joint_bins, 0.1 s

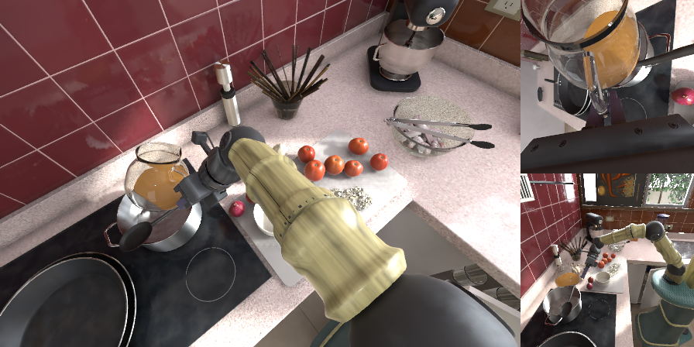R joints -23 38 -31 83 69 58 138, 686 161 1130, 37 57 -73, 21 -82 -53, 11. Torso joints 696. Camera 392 148 1602, 43 -29 -85, -64 -77 -6

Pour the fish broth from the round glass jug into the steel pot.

127 132 133 120 135 132 136 1 127
